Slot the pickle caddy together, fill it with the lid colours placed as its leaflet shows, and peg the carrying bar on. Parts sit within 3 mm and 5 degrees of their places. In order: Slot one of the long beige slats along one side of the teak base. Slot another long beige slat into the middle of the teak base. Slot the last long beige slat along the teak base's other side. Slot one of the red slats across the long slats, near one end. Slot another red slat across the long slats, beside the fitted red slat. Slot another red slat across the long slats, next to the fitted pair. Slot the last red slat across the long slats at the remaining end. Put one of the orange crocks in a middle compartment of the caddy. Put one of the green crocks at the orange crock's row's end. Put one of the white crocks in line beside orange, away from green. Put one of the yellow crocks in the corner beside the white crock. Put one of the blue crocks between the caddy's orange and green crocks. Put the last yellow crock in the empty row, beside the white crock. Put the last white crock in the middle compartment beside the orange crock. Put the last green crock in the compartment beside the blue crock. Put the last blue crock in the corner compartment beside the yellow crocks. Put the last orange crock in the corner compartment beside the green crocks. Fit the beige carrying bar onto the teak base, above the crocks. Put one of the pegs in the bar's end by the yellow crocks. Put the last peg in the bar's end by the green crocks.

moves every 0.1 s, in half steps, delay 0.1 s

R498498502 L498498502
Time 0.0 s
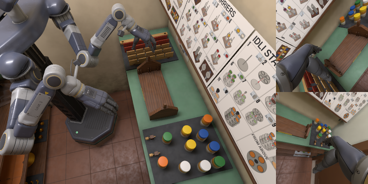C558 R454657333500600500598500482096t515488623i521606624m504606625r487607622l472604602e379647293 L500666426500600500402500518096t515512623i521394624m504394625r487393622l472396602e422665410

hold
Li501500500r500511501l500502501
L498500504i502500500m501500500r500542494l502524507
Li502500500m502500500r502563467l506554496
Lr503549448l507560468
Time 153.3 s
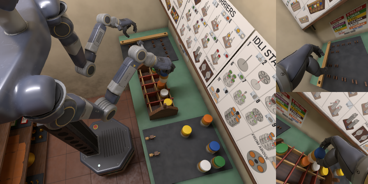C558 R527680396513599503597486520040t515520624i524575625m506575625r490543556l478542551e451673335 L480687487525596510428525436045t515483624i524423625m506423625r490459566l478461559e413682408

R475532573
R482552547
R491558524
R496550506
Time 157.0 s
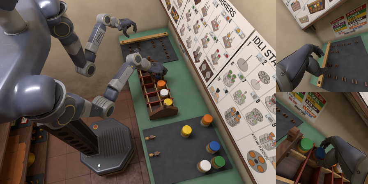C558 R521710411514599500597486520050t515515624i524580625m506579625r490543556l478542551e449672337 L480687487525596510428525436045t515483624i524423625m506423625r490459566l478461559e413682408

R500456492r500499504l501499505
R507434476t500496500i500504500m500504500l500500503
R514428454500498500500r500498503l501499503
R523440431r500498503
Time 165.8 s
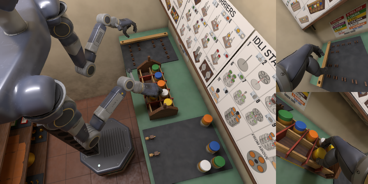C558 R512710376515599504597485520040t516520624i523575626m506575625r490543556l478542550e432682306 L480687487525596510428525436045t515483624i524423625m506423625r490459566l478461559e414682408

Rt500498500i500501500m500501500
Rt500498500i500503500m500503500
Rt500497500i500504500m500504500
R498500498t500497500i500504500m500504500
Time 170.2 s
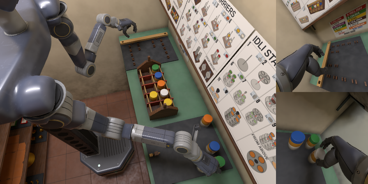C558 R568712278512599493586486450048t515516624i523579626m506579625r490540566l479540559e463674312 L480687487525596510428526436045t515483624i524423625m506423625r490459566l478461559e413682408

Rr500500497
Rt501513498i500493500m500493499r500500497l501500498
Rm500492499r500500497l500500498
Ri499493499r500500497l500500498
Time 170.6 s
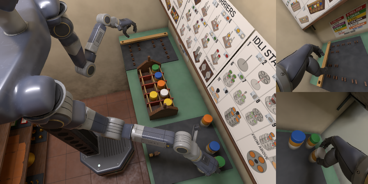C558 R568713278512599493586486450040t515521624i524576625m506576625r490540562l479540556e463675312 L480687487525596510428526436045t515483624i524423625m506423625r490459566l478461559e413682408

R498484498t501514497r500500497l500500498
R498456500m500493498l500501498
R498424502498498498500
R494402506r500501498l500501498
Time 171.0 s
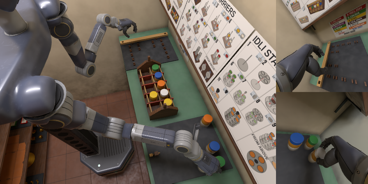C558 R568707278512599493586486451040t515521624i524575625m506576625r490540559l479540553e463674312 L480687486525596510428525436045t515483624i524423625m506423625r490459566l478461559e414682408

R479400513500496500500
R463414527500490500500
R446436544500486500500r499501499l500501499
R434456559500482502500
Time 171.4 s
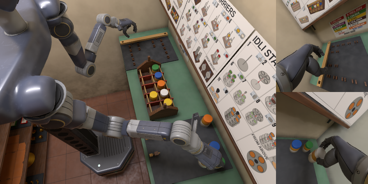C558 R562687283513599493588485455040t515521624i524575625m506576625r490541557l478541552e464674313 L480687487525596510428526436045t515483624i524423625m506423625r490459566l478461559e413682408

R427472571502482502500
R427480579502484500500r500502499
R429486583500484500500
R431490585500484502500
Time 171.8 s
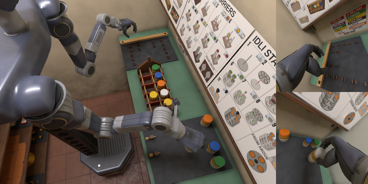C558 R547681299514599495593485467040t515521624i524575625m506576625r490543556l478542551e453678314 L480687487525596510428525436045t515483624i524423625m506423625r490459566l478461559e413682408

R433492587500486502500
R435494588500488502500
R435494588502488502500
R435492590502486500500
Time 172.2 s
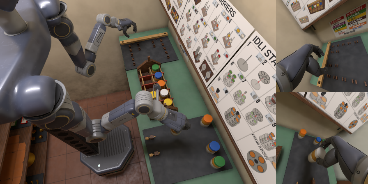C558 R533680318514599496596485477040t515521624i524575625m506576625r490543555l478542551e441681312 L480687487525596510428525436045t515483624i524423625m506423625r490459566l478461559e414682408

R435492590500486500500
R435494588500486502500
R439496590500486502500
R446496594500486500500
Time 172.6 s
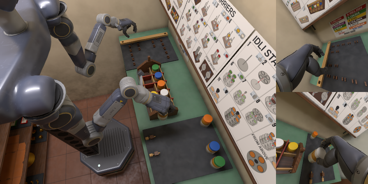C558 R519679338514599497598485487040t515520624i524575625m506576625r490543555l478542551e436682309 L480687487525596510428525436045t515483624i524423625m506423625r490459566l478461559e414682408

R458498598502484500500
R472502603502480502500
R480504605500480502500
R486504606500480500500
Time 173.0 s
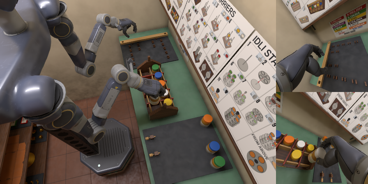C558 R511679361514599499599486500040t515520624i524575625m506576625r490543555l478542551e438681312 L480687487525596510428525436045t515483624i524423625m506423625r490459566l478461559e414682408

R488506606502478500500
R488510604502478500500e516488543
R489524588500482500500
R490546564502488500500
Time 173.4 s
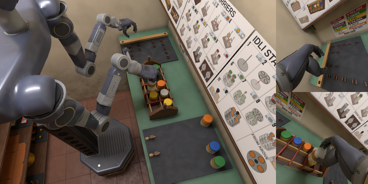C558 R509682384514599501598486516040t516521624i524575625m506576625r490543555l478542551e443679322 L480687487525596510428526436045t515483624i524423625m506423625r490459566l478461559e413682408

R495560536502492500500
R498560512
R498542498
R498518496
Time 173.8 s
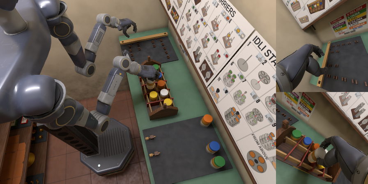C558 R508694392513599502597487520040t516520624i524575625m506576625r490543555l478542551e443679322 L480687487525596510428525436045t515483624i524423625m506423625r490459566l478461559e413681408

hold
hold
hold
hold
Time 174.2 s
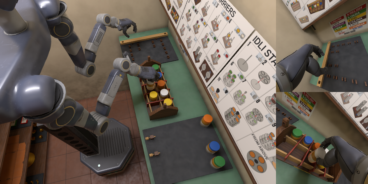C558 R508695392514599502597486520040t516520624i524575625m506576625r490543555l478542551e442679321 L480687487525596510428525436045t515483624i524423625m506423625r490459566l478461559e413681408

hold
R500498494
hold
hold
hold
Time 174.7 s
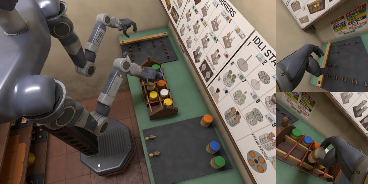C558 R508695392514599502597486520040t516520624i524575625m506576625r490543555l478542551e442679320 L480687487525596510428525436045t515483624i524423625m506423625r490459566l478461559e413681408

R496508498502500498500
R496520498
R496532498
R498538498
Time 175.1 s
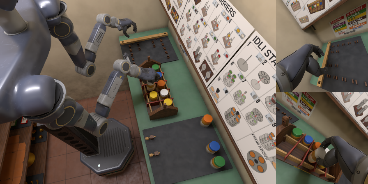C558 R508698392514599503597485520040t516520624i524575625m506576625r490543555l478542551e441680319 L480687487525596510428525436045t515483624i524423625m506423625r490459566l478461559e413681408

R498540498
R498536498
R498528498
R498520496
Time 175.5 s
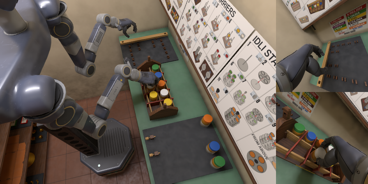C558 R508707392514599503597485520040t516520624i524575625m506576625r490543555l478542551e439680317 L480687487525596510428525436045t515483624i524423625m506423625r490459566l478461559e413681408

R498512496
R498508498
hold
R498500498
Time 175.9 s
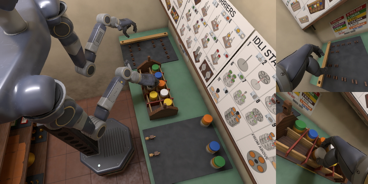C558 R508710392515599503597485520040t516521624i524575625m506576625r490543555l478542551e439681316 L480687487525596510428525436045t515483624i524423625m506423625r490459566l478461559e413681408

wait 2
Rt500507499i500497500m500496499
Rt500499500i500499500m500499500
Rt500498500i500501500m500501500
Rt500498500i500503500m500503500
Rt500497500i500504500m500504500
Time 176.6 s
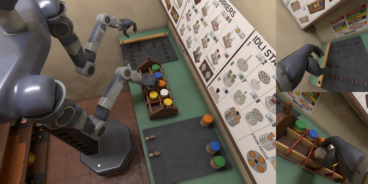C558 R508710392514599503597485520044t515519624i524577625m506577625r490543555l478542551e439680316 L480687487525596510428525436045t515483624i524423625m506423625r490459566l478461559e413681408

hold
Rt500496500i500501500m500501500r500498502l500499502
Rr500499503l500499503
R500484496r500498507l501498506
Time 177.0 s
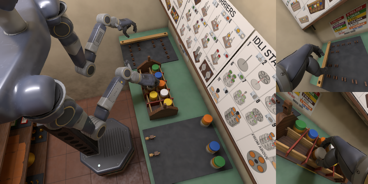C558 R508711392514599503597485520050t515515624i524580625m506580625r490542557l478541552e439681316 L480687487525596510428525436045t515483624i524423625m506423625r490459566l478461559e413681408

R502456494l500499504
R511432482t500496500i500504500m500503500r500499503l500500502
R525424463500502500500r500500502l500500502
R540432444r500500502
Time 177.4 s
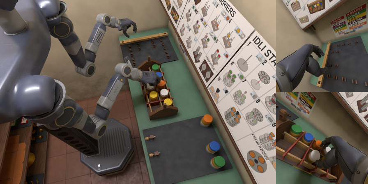C558 R510700389515599503597485520055t515512624i524582625m506582625r490540563l478540556e440680317 L480687487525596510428525436045t515483624i524423625m506423625r490459566l478461559e413681408

R553450428500504500500r500500502
R559462420500504500500r500500502l501500501
R561466418500504500500
R559470418500504500500
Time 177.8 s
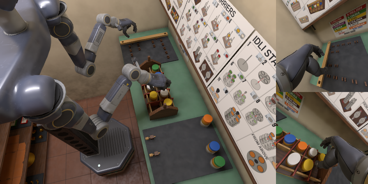C558 R522690373514599503597486518058t515510624i524584625m506583625r490540565l479540558e442680316 L480687487525596510428525436045t515483624i524423625m506423625r490459566l478461559e413681408

R557476416500504500500l500499501
R557484412
R555490410500502498500
R552500408500504498500
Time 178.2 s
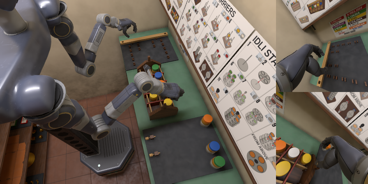C558 R535685355514599502598486515058t515510624i524584625m506583625r490540566l479539559e445680316 L480687487525596510428525436045t515483624i524423625m506423625r490459566l478461559e413681408

R548508406
R546514406500502500500
R546516406
R546516406
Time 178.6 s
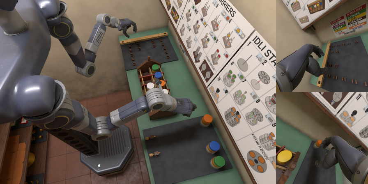C558 R546687335514599502598486514058t515510624i524584625m506583625r490540566l479539560e447679314 L480687487525596510428526436045t515483624i524423625m506423625r490459566l478461559e413681408

R546516406500502500500
R546518406
R544518406
R544516406500502498500
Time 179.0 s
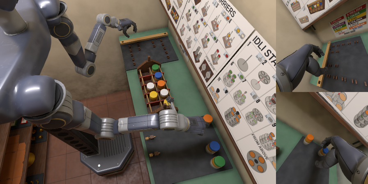C558 R557692314513599502598486513058t515510624i524584625m506583625r490540566l479539560e454678313 L480687487525596510428525436045t515483624i524423625m506423625r490459566l478461559e413681408

R546514408
R546518408498502500500
R550520410498502500500
R557522424
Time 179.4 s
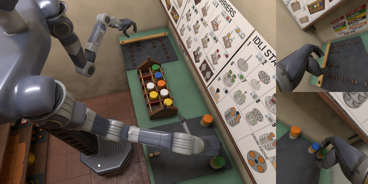C558 R567696293513599502598486512058t515510624i524584625m506583625r490540566l479539560e464674309 L480687487525596510428526436045t515483624i524423625m506423625r490459566l478461559e413681408

R566528445500502498500
R565530468
R554524488
R536514497
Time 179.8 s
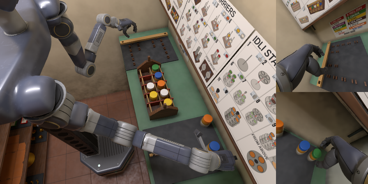C558 R582702282513599502598486511058t515510624i524584625m506583625r490540566l479539560e477666303 L480687486525596510428526436045t515483624i524423625m506423625r490459566l478461559e413681408

R514506501
hold
hold
hold
